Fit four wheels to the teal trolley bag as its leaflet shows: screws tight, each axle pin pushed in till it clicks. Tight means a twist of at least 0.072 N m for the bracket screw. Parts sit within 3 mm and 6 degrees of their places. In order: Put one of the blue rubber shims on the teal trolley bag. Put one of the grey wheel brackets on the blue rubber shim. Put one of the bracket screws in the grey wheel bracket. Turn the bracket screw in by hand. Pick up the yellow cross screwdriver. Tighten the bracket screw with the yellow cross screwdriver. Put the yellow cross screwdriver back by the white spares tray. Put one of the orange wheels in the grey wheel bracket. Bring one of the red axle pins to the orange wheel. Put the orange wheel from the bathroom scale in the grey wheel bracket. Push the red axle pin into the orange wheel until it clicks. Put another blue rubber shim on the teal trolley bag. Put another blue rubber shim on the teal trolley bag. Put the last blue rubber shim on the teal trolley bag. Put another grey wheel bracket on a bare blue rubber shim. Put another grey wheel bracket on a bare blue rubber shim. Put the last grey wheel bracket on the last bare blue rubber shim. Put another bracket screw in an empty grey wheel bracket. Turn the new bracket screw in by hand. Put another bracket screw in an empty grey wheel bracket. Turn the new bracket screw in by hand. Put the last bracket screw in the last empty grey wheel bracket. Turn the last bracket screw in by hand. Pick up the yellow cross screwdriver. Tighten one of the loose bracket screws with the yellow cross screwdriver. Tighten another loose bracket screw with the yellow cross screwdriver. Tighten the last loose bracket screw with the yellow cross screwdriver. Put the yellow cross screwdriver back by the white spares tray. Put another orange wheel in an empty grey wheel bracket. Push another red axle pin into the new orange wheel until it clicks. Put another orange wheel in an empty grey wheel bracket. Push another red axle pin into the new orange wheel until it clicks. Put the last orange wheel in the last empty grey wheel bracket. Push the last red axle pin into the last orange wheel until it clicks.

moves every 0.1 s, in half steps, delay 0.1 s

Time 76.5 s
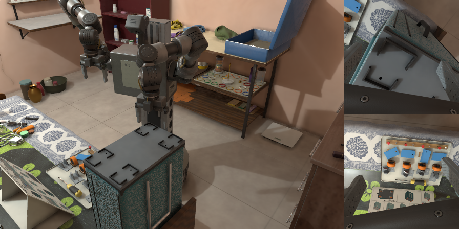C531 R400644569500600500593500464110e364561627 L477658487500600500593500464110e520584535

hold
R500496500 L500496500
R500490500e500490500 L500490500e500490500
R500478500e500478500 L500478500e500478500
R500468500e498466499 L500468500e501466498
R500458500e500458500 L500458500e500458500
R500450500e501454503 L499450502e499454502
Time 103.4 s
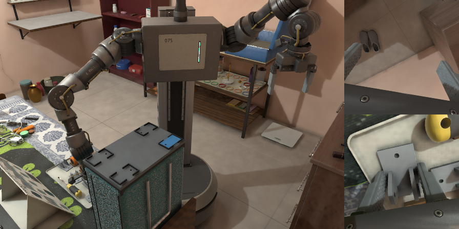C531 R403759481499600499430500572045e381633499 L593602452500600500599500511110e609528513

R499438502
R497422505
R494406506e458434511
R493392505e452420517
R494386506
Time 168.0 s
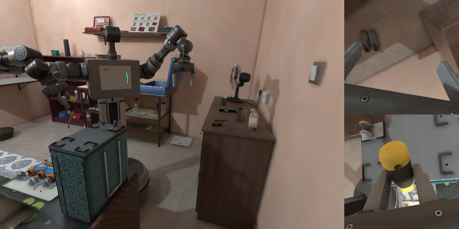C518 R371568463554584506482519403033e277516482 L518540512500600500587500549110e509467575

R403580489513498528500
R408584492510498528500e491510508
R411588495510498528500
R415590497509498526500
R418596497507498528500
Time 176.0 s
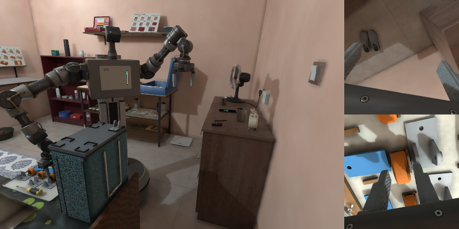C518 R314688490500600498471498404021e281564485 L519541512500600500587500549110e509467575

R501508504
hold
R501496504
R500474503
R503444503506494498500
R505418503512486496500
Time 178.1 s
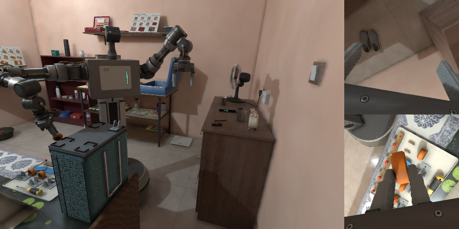C518 R344605481516593532546522414021e278528480 L518540512500600500587500549110e509467575

R583418492495472491500e564422458
R586424492494472492500e575430459
R590430494491474492500e579442464
R596436497489472493500e584434467
R600442499488472494500e593432471
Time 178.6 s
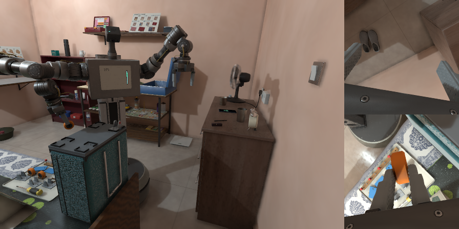C518 R364588479515594530565514425021e297510470 L518541512500600500587500549110e509467575

R601450500486472496500e604438475
R606456504485472497500
R607464505483472498500
R609470507483472498500
R610478511483472501500
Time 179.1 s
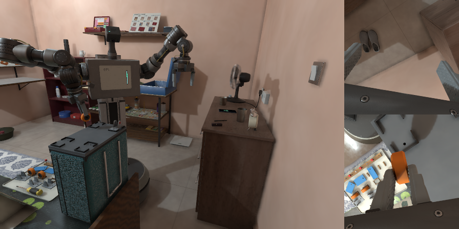C518 R390577480510597521582504442021e325497465 L518541512500600500587500549110e509467575

R609486514480472504500
R609494517478472505500e640464520
R608502518477472506500e642468532
R595508518479474506500e626478534
R572514516484480505500e602486533
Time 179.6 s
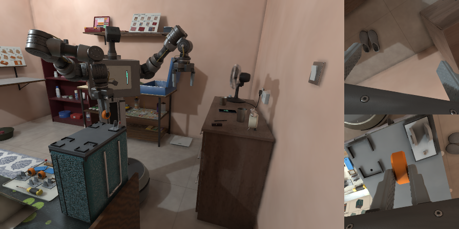C518 R418575484502600505593500464021e360489470 L518541512500600500587500549110e509467575

R544512510490488503500e563488526
R518506503e528490516
Re507496505
hold
hold
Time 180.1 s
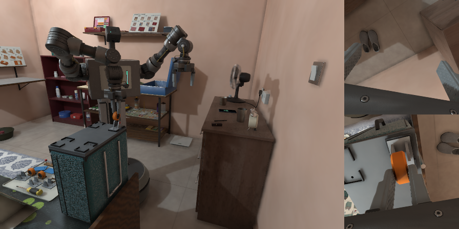C518 R426577485500600499596500471021e369487474 L518540512500600500587500549110e509467575

R501508504497500497500
R503516507498502494500
R502532506
R501542502
R498542501
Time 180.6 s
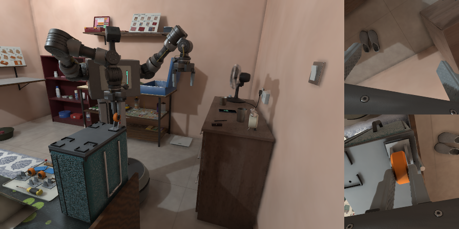C518 R426583486503600498595497470021e369492472 L518540512500600500587500549110e509467575

R500530500
R500518500
R500510500
hold
hold
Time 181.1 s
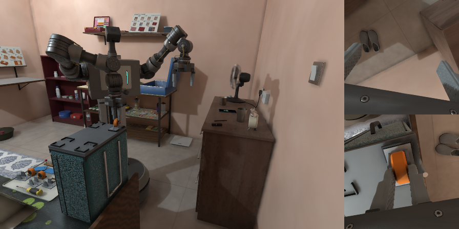C518 R426587486503600498595497470021e370495471 L518540512500600500587500549110e509467575

hold
R500504500500500500512
hold
hold
R500500500
hold
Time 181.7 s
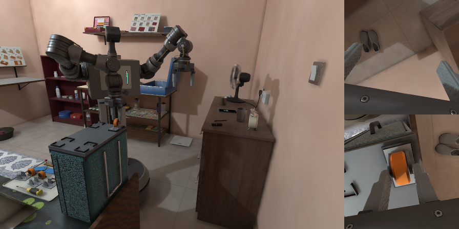C518 R426588486503600498595497470033e370495471 L518541512500600500587500549110e509467575

hold
hold
R500472500500500500497
R496450501502500499500
R480450501510504497500
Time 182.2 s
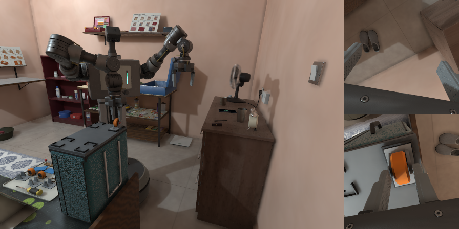C518 R427584486503600498595497470030e368492472 L519541512500600500587500549110e509467575

R458472503521508494500
R440490502529512492500
R429498504534516491500
R424502508536518491500
R424504511536518491500
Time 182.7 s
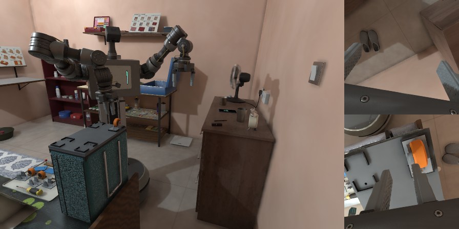C518 R412579487511597521591498459030e344497464 L518541511500600500587500549110e509467575

R420510513535520492500
R417514516535520492500e374550497
R415520515533522493500
R416526517533524493500
R414534521533526493500
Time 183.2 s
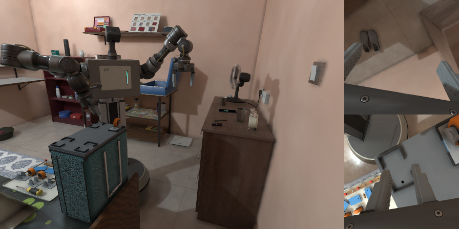C518 R393582491523587543583506445030e312510464 L518541512500600500587500549110e509467575

R415540523531526493500
R415548525529526494500
R416554527528528493500
R419564530526528494500
R423570532523528494500
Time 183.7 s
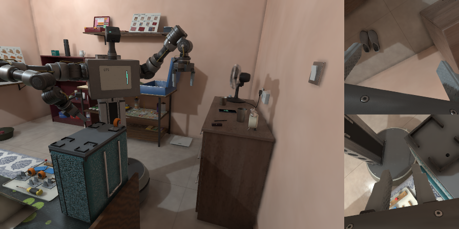C518 R372594497540572557569517430030e282527477 L518541512500600500587500549110e509467575

R428578532521530494500
R433584531518530493500
R438590532515528493500
R447592530512528493500
R453598528510528490500
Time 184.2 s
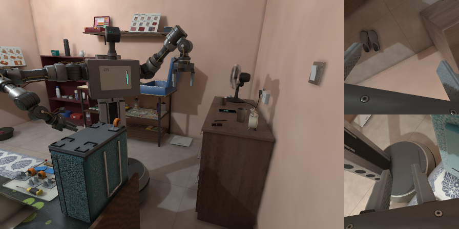C518 R354617506560558555549527417030e266537492 L518540512500600500587500549110e509467575

R457600527506526488500
R463602525503526487500
R468606524500526487500
R475606520496524485500
R478608518492522484500
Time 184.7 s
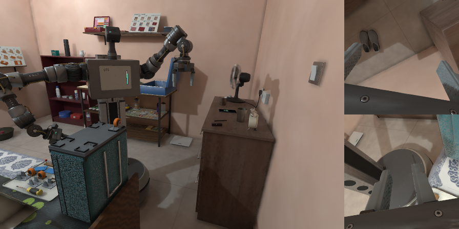C518 R345641511575550543535525410030e267547493 L518540512500600500587500549110e509467575

R484612515489520480500
R489612512487518477500
R495610509484516477500
R499606508483514475500
R504588505482510478500
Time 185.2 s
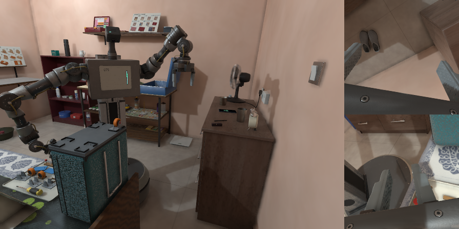C518 R341671515590537525523508403030e276578499 L518541512500600500587500549110e509467575

R504568502486508483500
R504538499490506490500
R506516501
hold
hold
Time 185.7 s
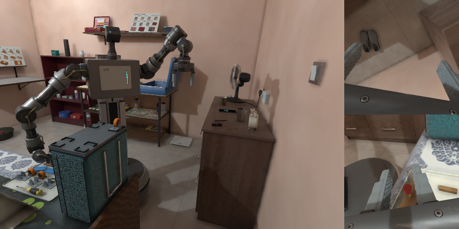C518 R341681515593531519520499402030e280591509 L518540512500600500587500549110e509467575

hold
R502500499
R502504499
R503520500501500502500
R504538499501500504500
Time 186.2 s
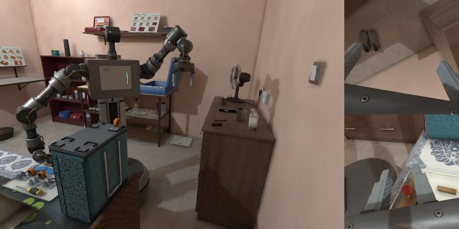C518 R342682515593531519520500402030e281593510 L518541512500600500587500549110e509467575

R503540500
R502530499
R500518500
hold
hold
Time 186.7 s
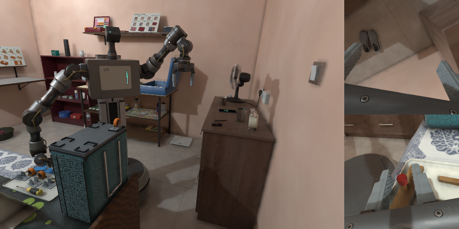C518 R342689515593533519520500402030e285598514 L518541512500600500587500549110e509467575

hold
R500498500500500500470
hold
R500500500
hold
hold
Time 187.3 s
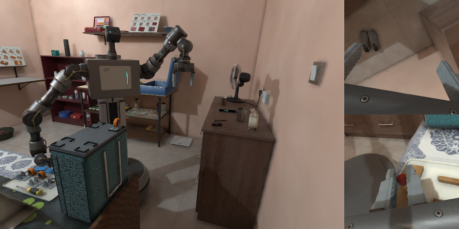C518 R342688515593533519520500402014e284598514 L518541512500600500587500549110e509467575

hold
R500488500
R500466500
R502440499504498505500
R502422499513496510500
R503406495521496516500
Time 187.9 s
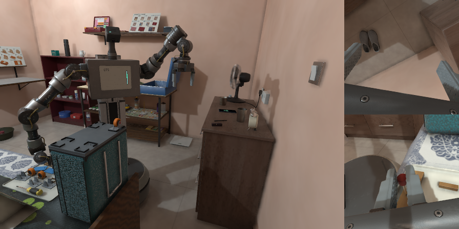C518 R343678515591535520520504402014e279586504 L518540512500600500587500549110e509467575

R505394493526494520500
R510388490528494521500e457364450
R516388487526492523500e454376478
R522386482525492521500
R525390480523492522500
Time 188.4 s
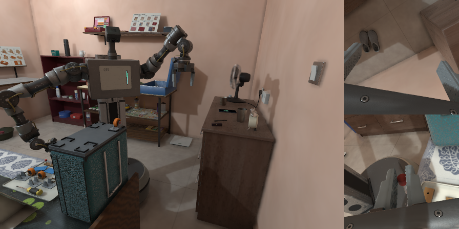C518 R346651512582546533521529407014e269555494 L518541512500600500587500549110e509467575

R528392474522492521500
R533394474520492522500
R537396473519492523500
R539400471517492525500
R544400469515492524500
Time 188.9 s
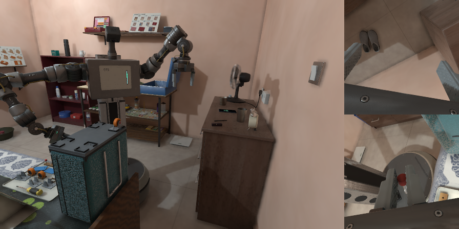C518 R353628506572554545519546414014e264540495 L518541512500600500587500549110e509467575

R550402467513492523500
R553406467513492523500
R556408467512492524500e550480444
R562410468510492525500e565472434
R566414467507492525500e578468431
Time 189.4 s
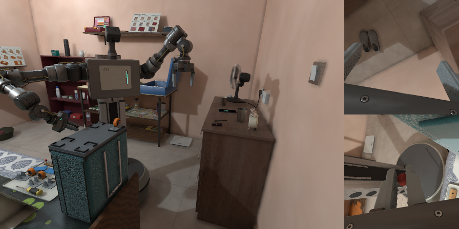C518 R365604498556562555513559420014e274535484 L518541512500600500587500549110e509467575

R570418469505492525500e587464427
R574422471505494525500e597456432
R577428471502494524500e605452435
R581430470500494526500
R587436471499494524500
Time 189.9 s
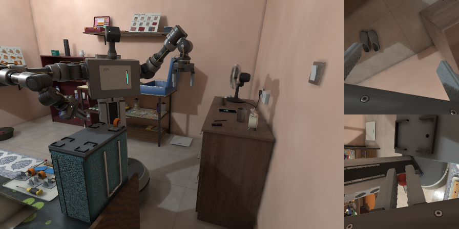C518 R383584490538570560504564423014e299524467 L518541512500600500587500549110e509467575

R592442474497494525500e636436459
R596450476495496525500e643426474
R598456477493496526500
R602466479491496528500
R607476483490496526500e671424521
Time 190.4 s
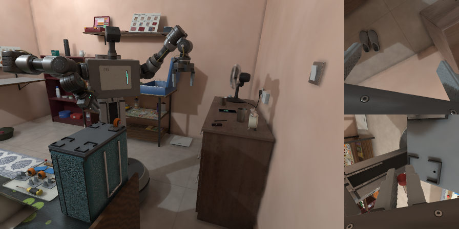C518 R409570483517579559492561421014e336507461 L518540512500600500587500549110e509467575

R608492487487498526500e675426541
R609504489486498527500
R604524495483498527500
R600546499483498527500
R579572503482500525500e653522577
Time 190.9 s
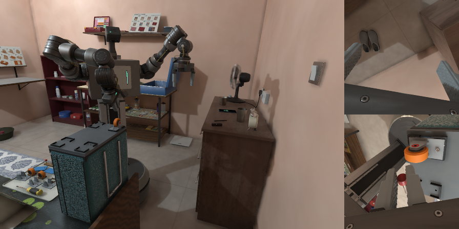C518 R436573481496587549481548414014e381496476 L518541512500600500587500549110e509467575

R553590506482500525500e620540565
R524592504482500522500
R503582503484500518500
R491558502487500513500
R493528501494500505500
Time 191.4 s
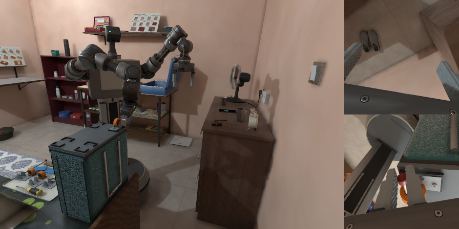C518 R443592482480591537473531409014e402506487 L518541512500600500587500549110e510467575

hold
hold
hold
R496502501
R490502503
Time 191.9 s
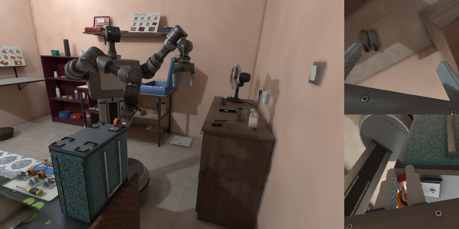C518 R442593482479591536473531409014e401506486 L519541512500600500587500549110e510467575

R485502504498500501500
R483500504
R479500506
R479498506
R479500506
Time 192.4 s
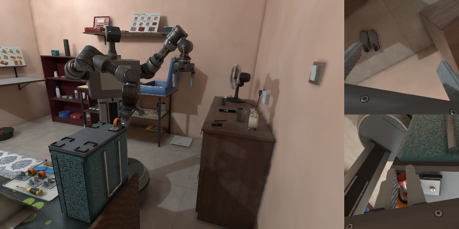C518 R440593483480591535473530408014e397505482 L519541512500600500587500549110e510467575

R481500505503500503500
R483502504 L493496501
hold
hold
hold
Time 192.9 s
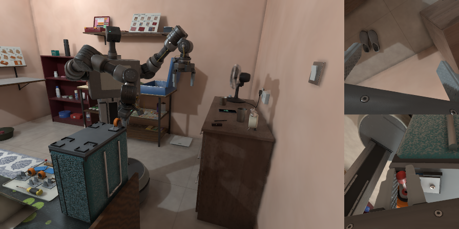C518 R439593483480591536473530409014e396505482 L519541511500600500587500549110e509467575

R488502504 L497496503
hold
hold
R507502497
R523502494
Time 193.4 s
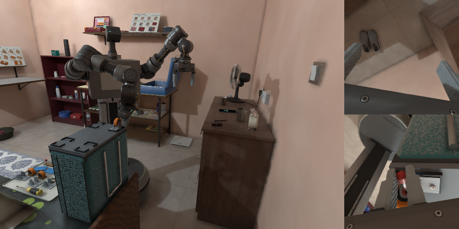C518 R439593483479591536473530409014e397505483 L519541512500600500587500549110e510467575

R526500494
hold
L500502500
hold
hold
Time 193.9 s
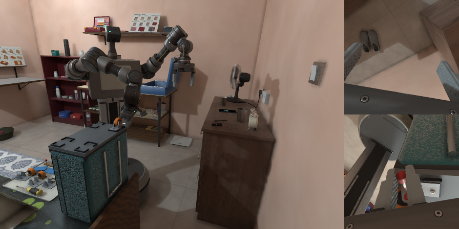C518 R442593482479591536473530409014e402507487 L518541512500600500587500549110e510467575

hold
hold
hold
hold
hold
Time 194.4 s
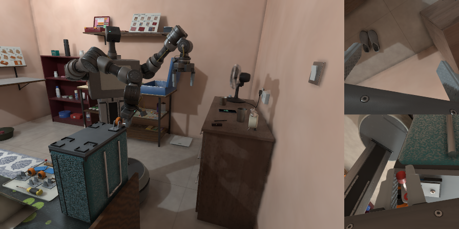C518 R442593482479591536473530409014e402507487 L518541512500600500587500549110e510467575

hold
hold
hold
hold
hold
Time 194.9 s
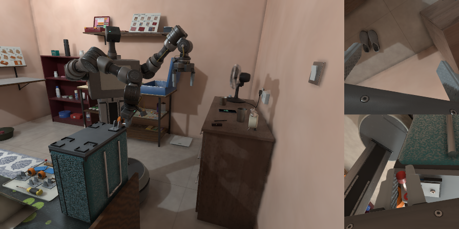C518 R442593482479591536473530409014e402507487 L518541512500600500587500549110e510467575

hold
hold
hold
hold
hold
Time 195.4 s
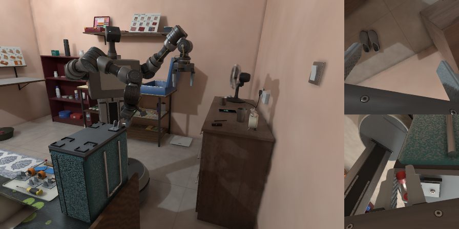C518 R442593482479591536473530409014e402507487 L518541512500600500587500549110e510467575

hold
hold
hold
hold
hold
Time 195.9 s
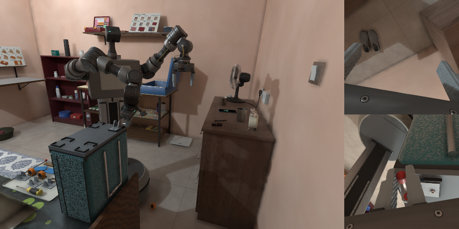C518 R442593482479591536473530409014e402507487 L518541512500600500587500549110e510467575

hold
hold
hold
hold
hold
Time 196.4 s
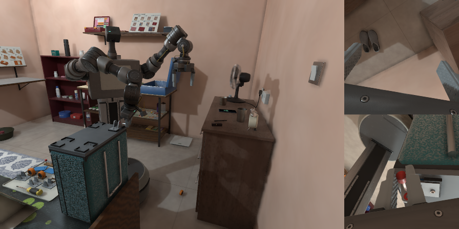C518 R442593482479591536473530409014e402507487 L518541512500600500587500549110e510467575

hold
hold
hold
hold
hold
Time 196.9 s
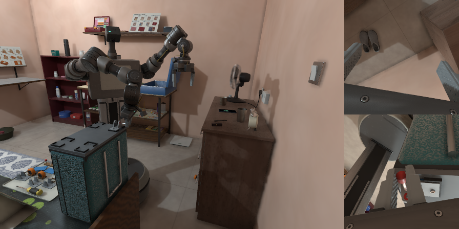C518 R442593482479591536473530409014e402507487 L518541512500600500587500549110e510467575

hold
hold
hold
hold
hold
